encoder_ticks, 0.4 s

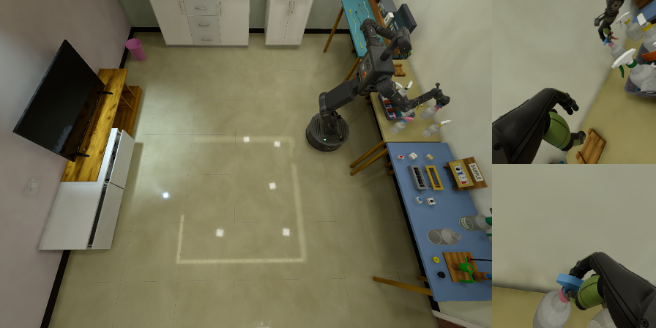R joints 55 11 -38 62 5 -56 51, 738 -128 967, 37 11 -92, 91 -24 34, 16, tips 14 30 124, 24 61 126, 6 61 125, -10 40 62, -21 40 55. L joints 97 99 -98 135 57 -38 23, 421 334 1061, 40 6 -92, -84 43 -34, 41, tips 15 -18 124, 24 -75 125, 6 -75 125, -10 -40 66, -21 -39 60. Torso joints 460. Base. Camera -1014 -1508 2482, -1 38 -93, 100 7 2
2677,2168,1612,2758,2108,1411,2625,16,14,30,124,24,61,126,6,61,125,-10,40,62,-21,40,55,3151,3173,929,3586,2692,1615,2307,41,15,-18,124,24,-75,125,6,-75,125,-10,-40,66,-21,-39,60,460,0,0,2048

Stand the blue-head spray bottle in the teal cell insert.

2711,2201,1640,2898,2185,1279,2558,1,17,47,119,23,51,123,6,56,122,-10,41,57,-21,40,53,3151,3174,929,3587,2692,1615,2307,42,15,-18,124,24,-75,125,6,-75,125,-10,-40,66,-21,-39,60,460,0,0,2048
